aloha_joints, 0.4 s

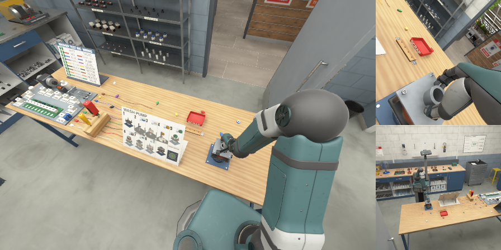R joints -33 36 136 -28 0, 415 248 159, 0 0 -100, 84 54 0, 46, tips 15 16 124, 24 78 125, 6 77 125. Torso joints 825. Base. Head 35 56. Camera -2 214 915, 46 32 -83, 57 -82 0
[-0.574, 0.624, 2.366, -0.493, -0.001, 0.48, 0.015, 0.016, 0.124, 0.024, 0.078, 0.125, 0.006, 0.077, 0.125, 0.825, 0.000, 0.000, 0.000, 0.612, 0.977]

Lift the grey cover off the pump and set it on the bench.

[-0.574, 0.624, 2.366, -0.493, -0.001, 0.37, 0.015, 0.017, 0.124, 0.024, 0.069, 0.125, 0.006, 0.069, 0.125, 0.825, 0.000, 0.000, 0.000, 0.611, 0.976]
